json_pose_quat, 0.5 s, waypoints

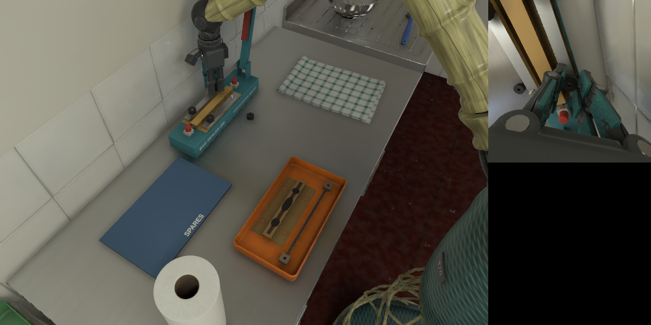R 823 -492 94, 0 0 -100, 60 -80 0, 21. Base. Camera 520 365 832, 15 -60 -78, -97 -23 -1
{"arm": {"position": [0.823, -0.492, 0.094], "rotation": [0.001, -0.949, -0.314, 0.002], "gripper": 0.021}, "base": [0.000, 0.000, 0.000]}

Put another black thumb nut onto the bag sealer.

{"arm": {"position": [0.823, -0.491, 0.094], "rotation": [0.000, -0.723, -0.691, 0.003], "gripper": 0.033}}
